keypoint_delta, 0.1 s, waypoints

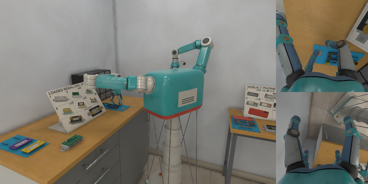R 358 274 1661, 0 100 0, -82 0 -58, 126, tips 0 -73 123, 72 0 123, 0 72 123, -72 0 123. L -183 449 1328, 0 100 -1, -85 0 -53, 28, tips 0 21 123, 97 0 108, 0 -20 123, -94 0 110. Base. Camera 536, 0 26 97, 100 2 0

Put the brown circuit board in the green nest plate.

R500500500i500500500 L525514552492500506508500495t500500500i500500500m500500499r498500499 B500500500
